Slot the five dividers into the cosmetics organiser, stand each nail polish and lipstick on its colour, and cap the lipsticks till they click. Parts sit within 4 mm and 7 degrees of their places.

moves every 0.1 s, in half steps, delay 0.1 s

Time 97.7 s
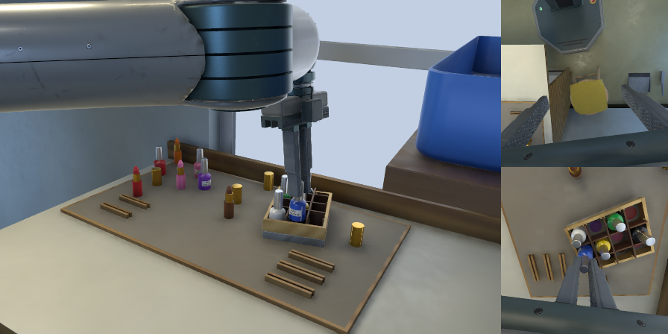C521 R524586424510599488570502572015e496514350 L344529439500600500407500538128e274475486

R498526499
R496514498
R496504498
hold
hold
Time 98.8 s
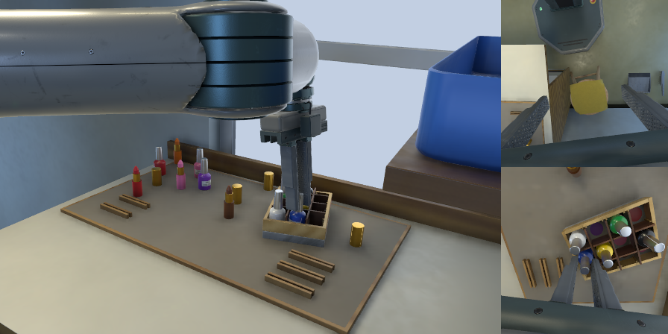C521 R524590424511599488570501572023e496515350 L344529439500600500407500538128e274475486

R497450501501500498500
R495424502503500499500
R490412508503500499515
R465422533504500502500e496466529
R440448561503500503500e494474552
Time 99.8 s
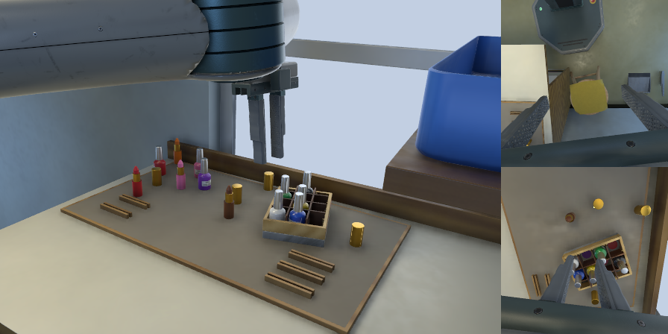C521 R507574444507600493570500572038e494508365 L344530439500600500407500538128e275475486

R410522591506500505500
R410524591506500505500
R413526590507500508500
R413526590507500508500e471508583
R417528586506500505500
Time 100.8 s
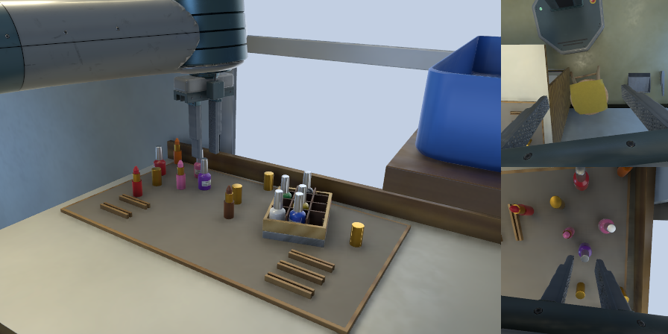C521 R476585477501600499570500572038e484512392 L344530439500600500407500538128e275475486

hold
hold
R498520499
R498538499
R497546497
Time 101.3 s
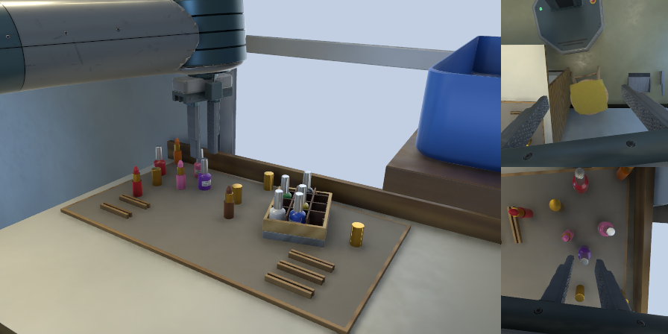C521 R476587477501600500570500572038e485514392 L343529439500600500407500538128e275475486

R496538498
R496522498
hold
hold
hold
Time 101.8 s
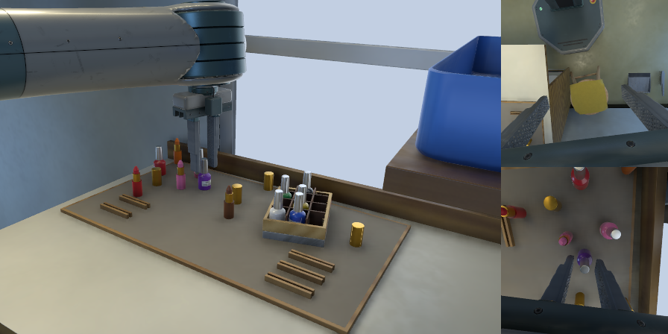C521 R475594477501600500570500572038e485516393 L344529439500600500407500538128e275475486

R498496499500500500462
hold
hold
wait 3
R502486495
R507468490
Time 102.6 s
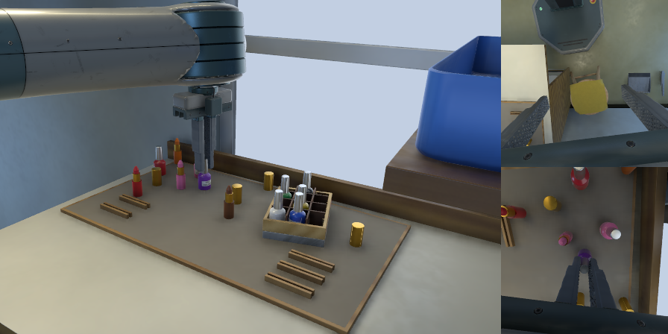C521 R476593477500600500570500572015e485516392 L344529439500600500407500538128e275475486

R523448473
R544438452
R566436431
R576444418
R583452414
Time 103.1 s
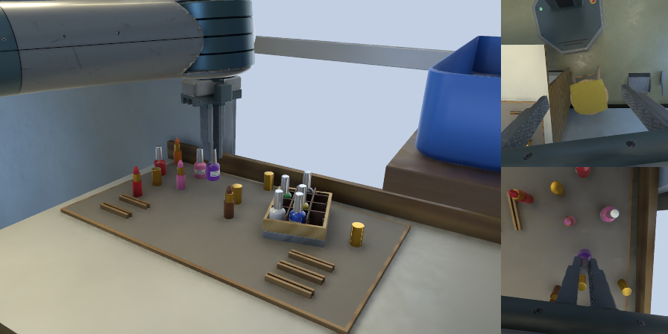C521 R486581466500600500570499572015e489512381 L344529439500600500407500538128e275475486

R586458412e523486420
R586462412e519488423
R587466410e517492424
R587476410e514500430
R587490410e512506431
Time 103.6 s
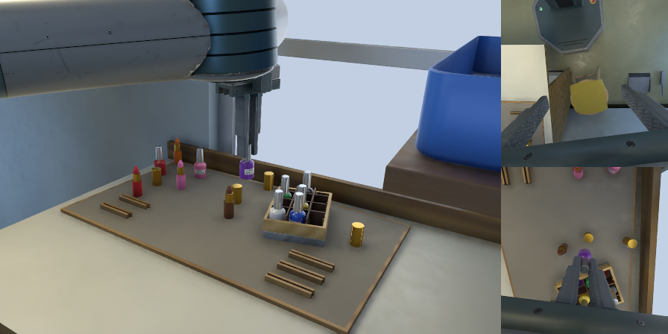C521 R506574447500600500570500572015e494510362 L344529439500600500407500538128e275475486

R575510422500500500500
R553528445
R529534469
R511522485
hold
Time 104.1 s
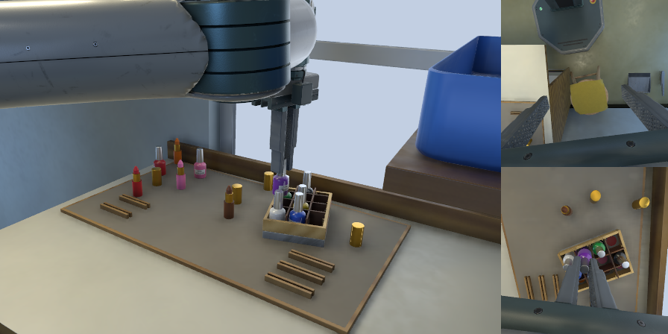C521 R517579436500600500570500572015e496513353 L344529439500600500407500538128e274475486

hold
hold
R496512500
R496528500498500499500
R496542500
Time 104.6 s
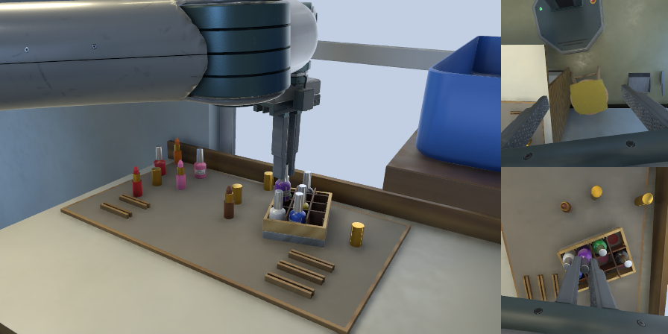C521 R517581436500600500570500572015e496513353 L344529439500600500407500538128e274475486

R498546499
R498540499
R498528499
R496514498
hold
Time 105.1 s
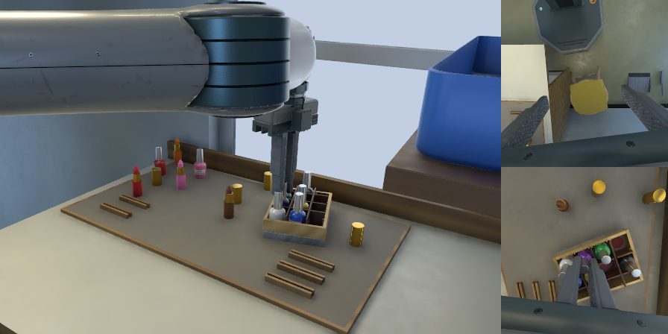C521 R517589436500600499570500572015e496516354 L344529439500600500407500538128e274475486

hold
hold
R498502499500500500510
R498500499500500500508
R498500499
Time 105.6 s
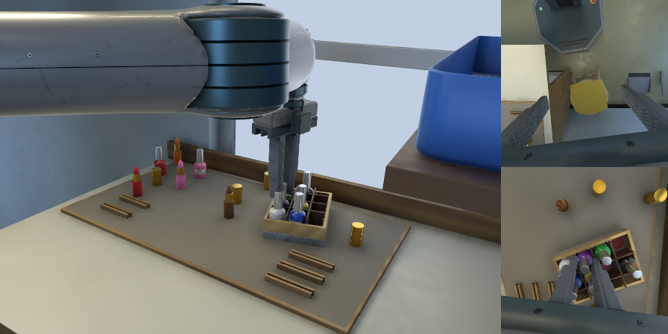C521 R517590436501600499570500572024e496516354 L344530439500600500407500538128e274475486

hold
R496492498
R496474498
R498450499
R498424499500498500500
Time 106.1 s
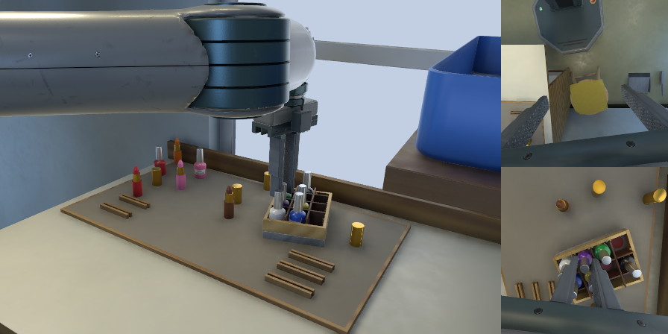C521 R517587436501600499570500572023e496515353 L344529439500600500407500538128e274475486

R494408504500494500500
R475412526500478500500e494462532
R455430552500460500515e491468553
R441458572500440500500e488478569
R436484579500426500500e487490573
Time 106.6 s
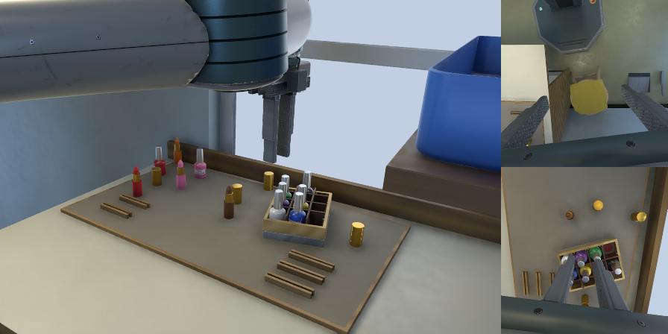C521 R511571443500600500553500585038e495509360 L344529439500600500407500538128e274475486

R432502583500418500500e483496580
R425512589500418500500
R421518592500424500500
R420522595500428500500
R421526596500430500500
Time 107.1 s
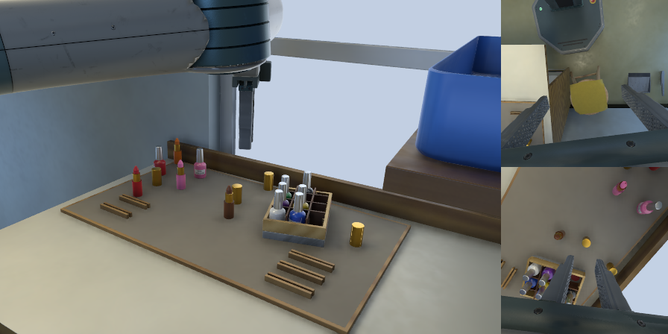C521 R496574463500600500496501600038e490509378 L344529439500600500407500538128e275475486

R422526594502428501500
R423528593502424501500
R425528589502422501500
R428528586501428498500
R433526580501440498500
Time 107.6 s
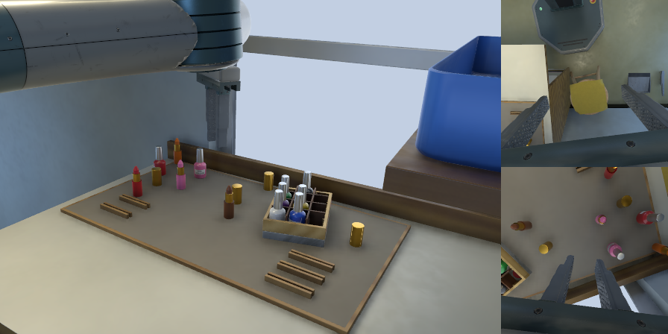C521 R480580483500600500443500582038e481512398 L344529439500600500407500538128e275475486

R444526567501460498500
R457524551502476501500e462508555
R473516532e474506539
hold
hold
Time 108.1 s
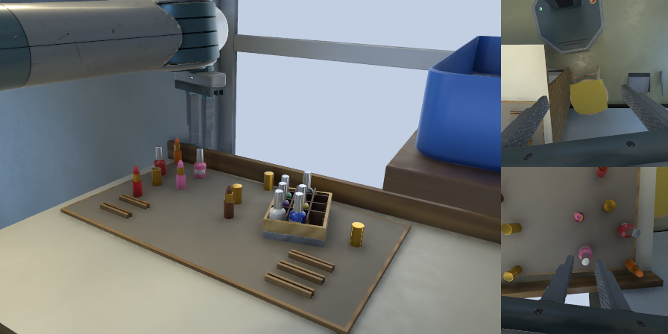C521 R471585494500600500428500569038e474514409 L343530439500600500407500538128e275475486

hold
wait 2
R499518497
R501536498
R501546498
R501538498
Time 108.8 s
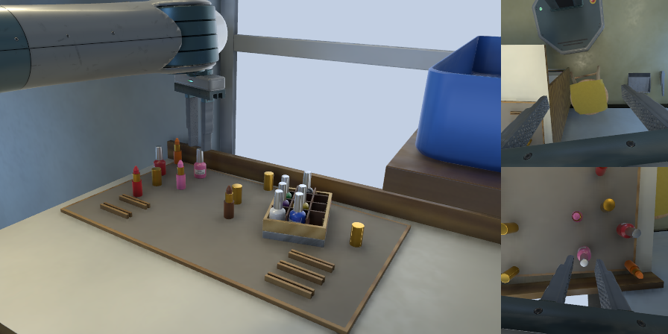C521 R471589494500600500428500570038e474517409 L343529439500600500407500538128e275475486

R498522499501500498500
hold
hold
hold
R499498497500500500462
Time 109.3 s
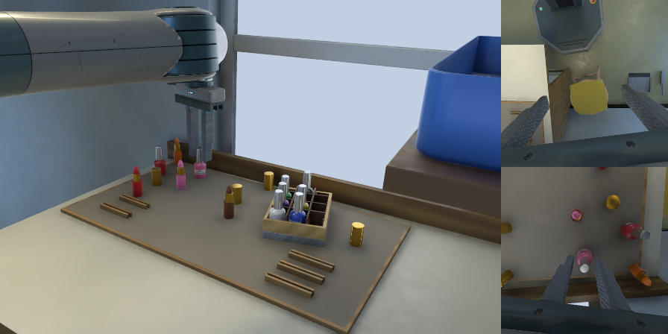C521 R471593494500600500428500570038e474518409 L343529439500600500407500538128e275475486

hold
hold
hold
R499494497
R504478491500502500500
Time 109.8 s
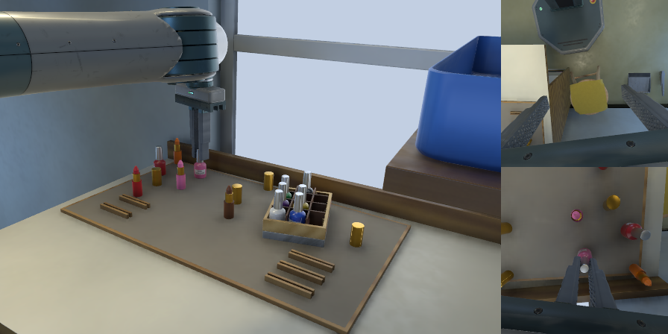C521 R471593494500600500428500570015e475518409 L344529439500600500407500538128e275475486

R515460482500506500500
R536446464500516500500
R558442445500526500500
R573444430500530500500
R581448423500532500500
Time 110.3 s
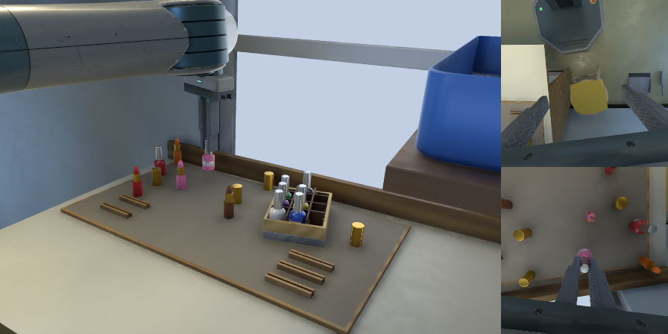C521 R481584486500600501438500578015e480514400 L343529439500600500407500538128e275475486

R585452420500530500500
R585452418498530499500
R585454418498528499500
R585452418498528499500
R585454418500528500500
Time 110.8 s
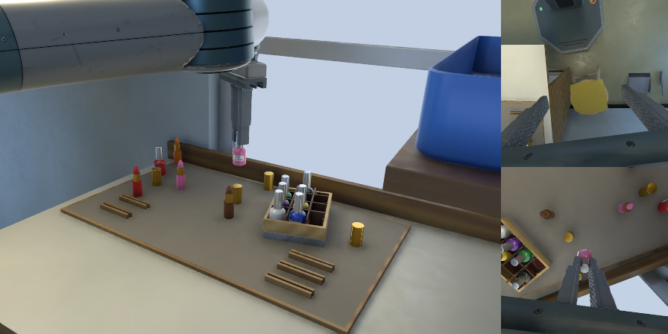C521 R500574468500600500457500590015e488510384 L344529439500600500407500538128e275475486

R585452418500530500500e519482443
R585454418500530500500e516480446
R585458418498530499500
R585472420498534499500
R578492424500536500500
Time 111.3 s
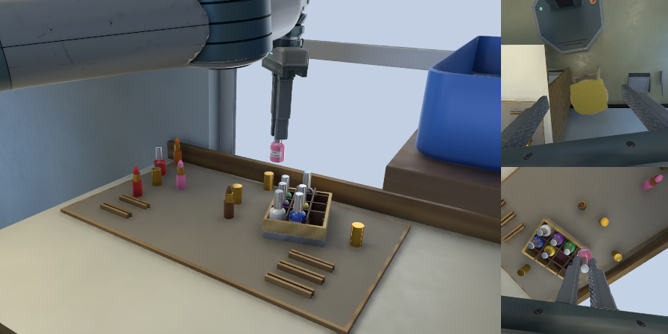C521 R519565451500600500479500598015e492507370 L344529439500600500407500538128e275475486

R562532440500534500500
R540564461500530500500
R517574481499520497500
R506564492
R499538497
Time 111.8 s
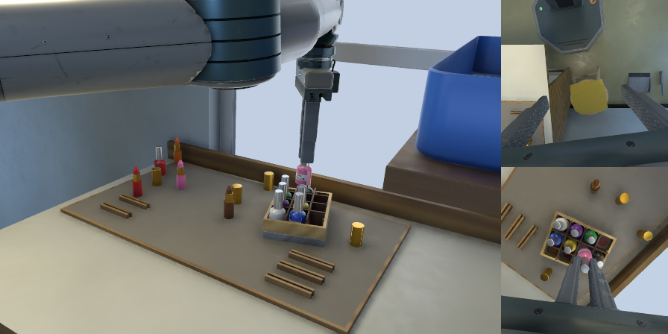C521 R528577443500600500499500600015e494512364 L344529439500600500407500538128e274475486

R496518498
R496502498
hold
hold
R498512499
R500528500
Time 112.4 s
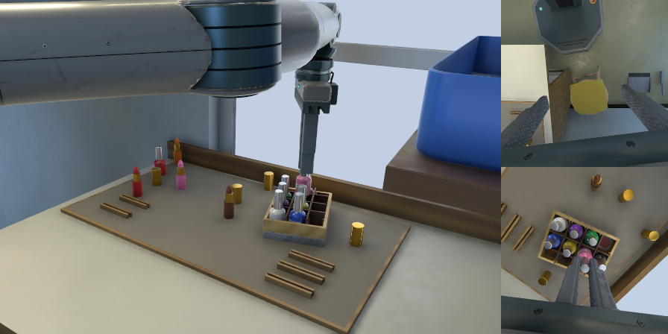C521 R528579442501600500499500600015e494513364 L344529439500600500407500538128e274475486

R501542498
R501546498
R498538499
R496528498
hold
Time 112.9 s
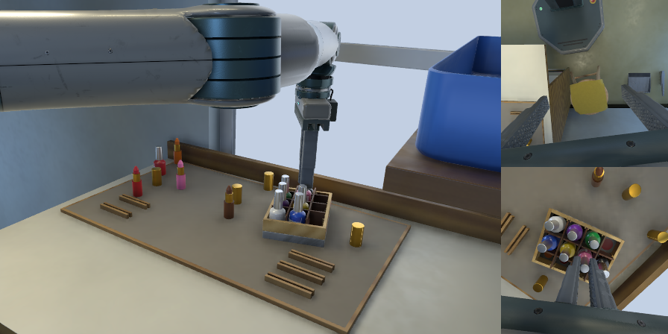C521 R529588443500600500499500600015e494517364 L344529439500600500407500538128e274475486

R496504498
hold
hold
R498500499500500500510
R498500499500500500508
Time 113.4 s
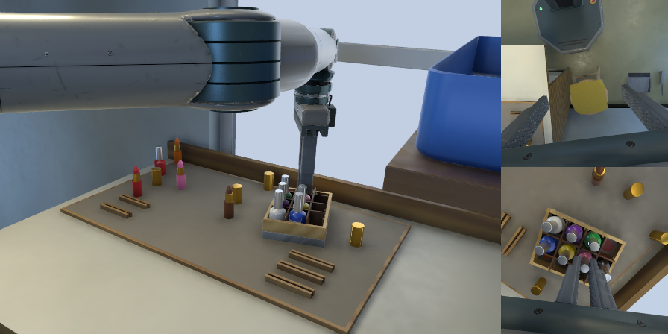C521 R529590443501600500499500600022e494517364 L344529439500600500407500538128e274475486

hold
hold
R496492498
R496470498
R498446499
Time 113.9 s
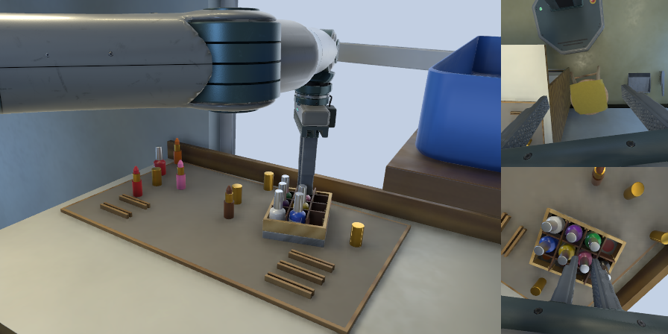C521 R529588443501600500499500600023e494517364 L344529439500600500407500538128e274475486

R496416500e497466507
R487400505500500500515e494458508
R459410523
R425434545
R399464562
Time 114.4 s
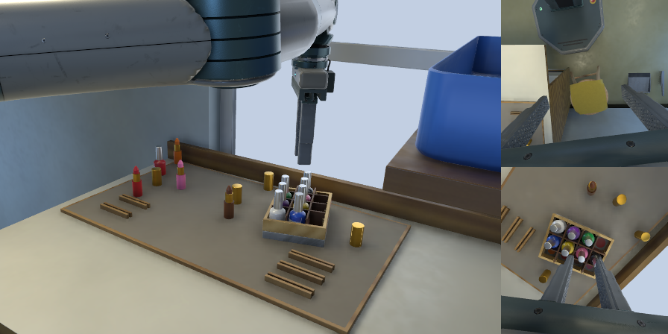C521 R523571446501600500499500600038e494510366 L344529439500600500407500538128e274475486

R390486569
R386502572
R385512571
R385516571e479498565
R385520571
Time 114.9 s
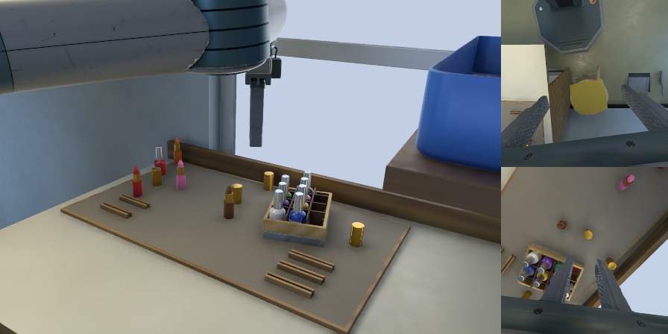C521 R499572462501600500499500600038e490509377 L344529439500600500407500538128e275475486

R386520572
R385520571
R386520572
R385522571
R386522572
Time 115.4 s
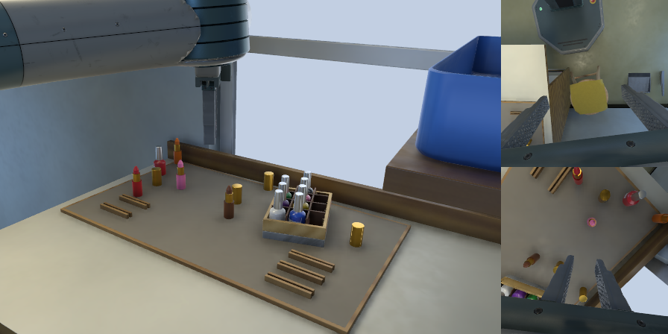C521 R474577478501600500499500600038e484510393 L344529439500600500407500538128e275475486

R386522572e450508587
R387524570e444504585
R391526567
R406526556502500501500
R428522542
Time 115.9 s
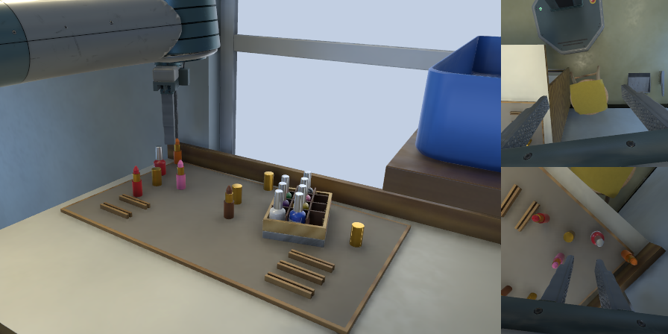C521 R449584494501600499499501600038e472511411 L343530439500600500407500538128e275475486

R458514525
hold
hold
hold
hold
hold
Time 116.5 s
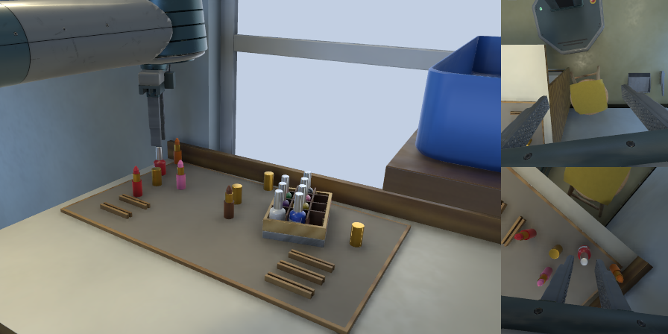C521 R446585496500600500499500600038e469512414 L343529439500600500407500538128e275475486

hold
R499498497
hold
R499500497
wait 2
R499498497
hold
R499508497
R499528497
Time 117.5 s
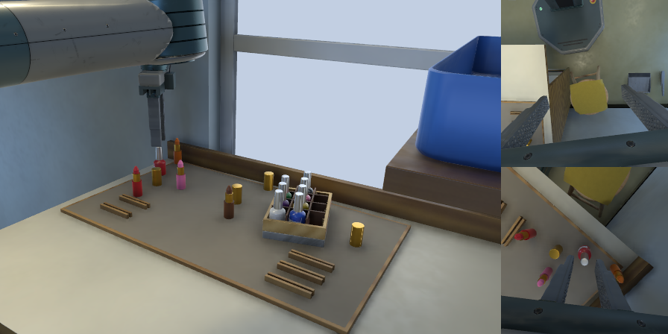C521 R446586496500600500499500600038e470513414 L343529439500600500407500538128e275475486

R499542497
R499542497
R501528498
R499514497
hold
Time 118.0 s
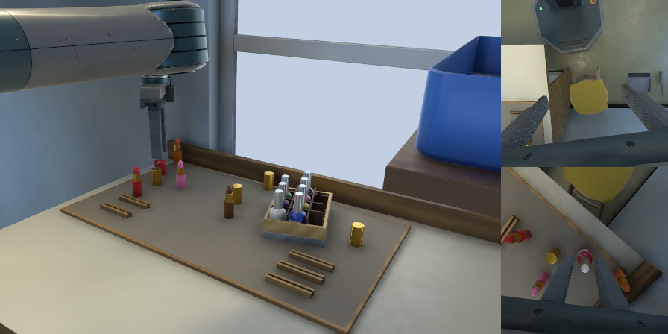C521 R446593496500600500499500600038e470517414 L343529439500600500407500538128e275475486

hold
R498498499500500500462
hold
hold
hold
R502496496
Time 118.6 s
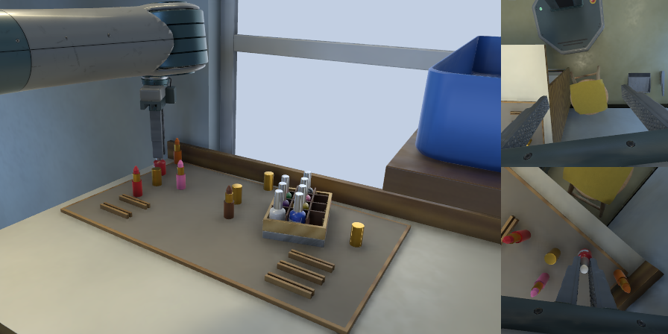C521 R446593496500600500499500600015e470517414 L343529439500600500407500538128e275475486

R513486491
R531474481500498500500
R558468465500496500500
R581470451500492500500
R599474442500490500500
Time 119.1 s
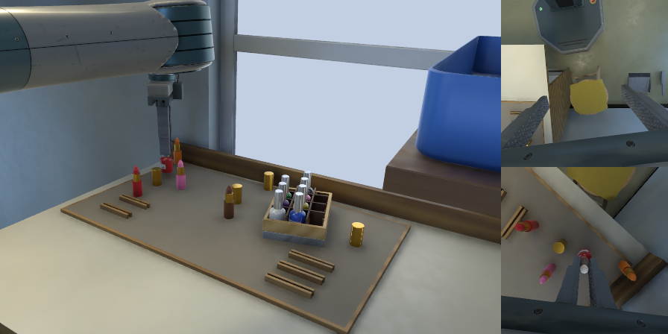C521 R455589491500600500496500600015e475515408 L343529439500600500407500538128e275475486

R607476439500488500500
R610476436500488500500
R610476436500488500500e538492436
R608478437498488499500e532492440
R608478437498490499500e527494444
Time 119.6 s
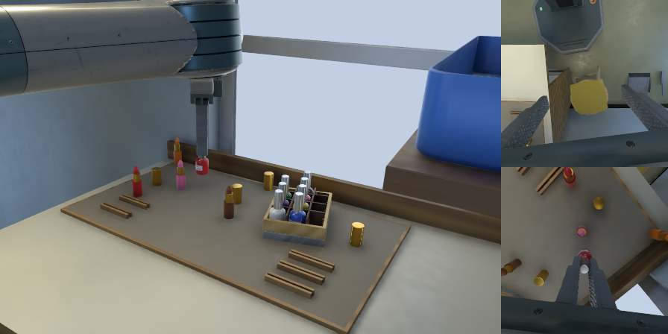C521 R479584478500600500487500599015e485513392 L344529439500600500407500538128e275475486

R608480437498490499500e524498447
R610478436501490498500e523496449
R608478437501488498500e520496452
R608480437501488498500e516494455
R608482437500486500500e512496464
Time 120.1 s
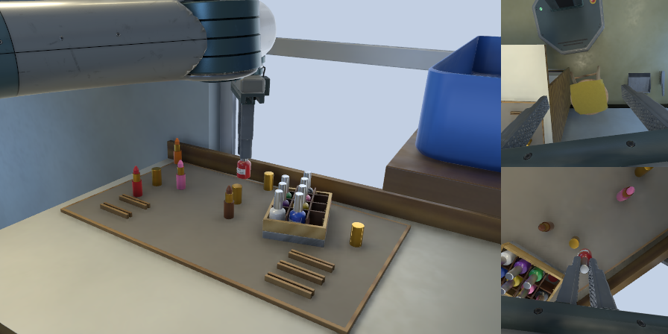C521 R506580463500600500478499597015e490512379 L344529439500600500407500538128e275475486

R602484439498488499500e509502471
R587490447498492499500e505506478
R566494460499496497500e503502488
R539500476
R516498490
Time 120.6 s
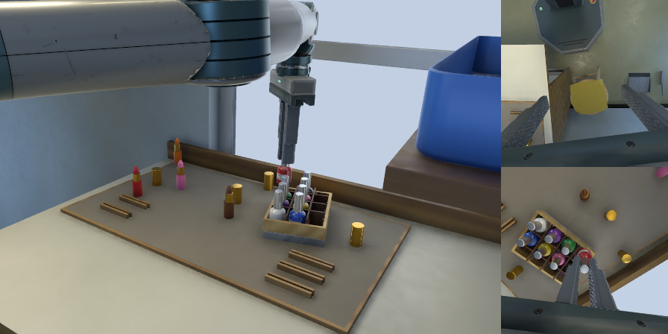C521 R521579454500600500473500596015e492512374 L344530439500600500407500538128e274475486

hold
hold
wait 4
R496496500
hold
hold
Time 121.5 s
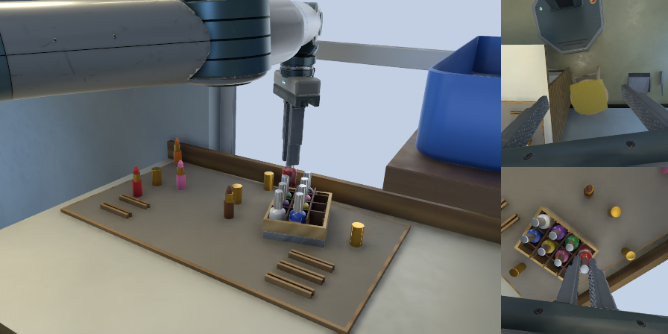C521 R522579454500600500473500596015e492512374 L344529439500600500407500538128e274475486

hold
R496510498
R496528498499500497500
R496542498
R496546498
R498538499
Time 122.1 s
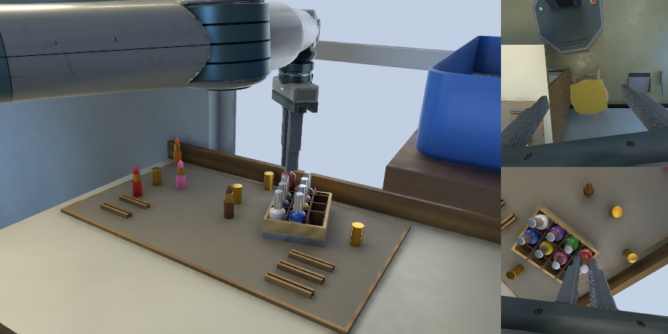C521 R522585454501600499473501596015e492515374 L344529439500600500407500538128e274475486

R498528499
hold
R496504498
hold
hold
